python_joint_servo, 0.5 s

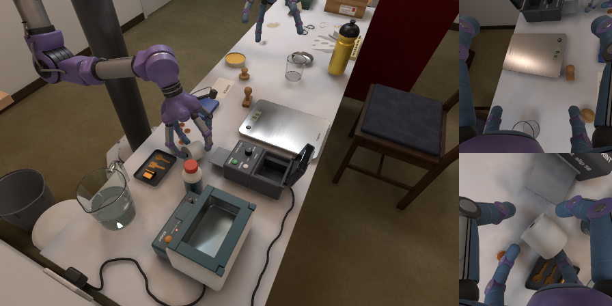R joints 5 15 101 36 -101 145, 595 -382 794, 38 -15 -91, -37 -93 0, 92, tips 0 -53 179, 53 0 179, -2 58 180, -53 0 179. L joints 35 -4 82 80 -111 93, 725 28 1023, 28 -74 -61, -78 -55 30, 195, tips 0 110 179, 110 0 179, 0 -110 179, -110 0 179. Camera 892 -918 1473, -21 60 -77, 94 33 1
right.servo_j([0.083, 0.256, 1.770, 0.636, -1.764, 2.536])
right.gripper.move(0.092)
right.move_thumb(0.000, -0.053, 0.179)
right.move_index(0.053, 0.000, 0.179)
right.move_middle(-0.002, 0.058, 0.180)
right.move_ring(-0.053, 0.000, 0.179)
left.servo_j([0.615, -0.072, 1.436, 1.390, -1.946, 1.622])
left.gripper.move(0.195)
left.move_thumb(0.000, 0.110, 0.179)
left.move_index(0.110, 0.000, 0.179)
left.move_middle(0.000, -0.110, 0.179)
left.move_ring(-0.110, 0.000, 0.179)

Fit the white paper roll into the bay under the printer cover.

right.servo_j([0.052, 0.335, 1.782, 0.697, -1.733, 2.546])
right.gripper.move(0.088)
right.move_thumb(0.000, -0.054, 0.178)
right.move_index(0.054, 0.000, 0.179)
right.move_middle(0.000, 0.053, 0.179)
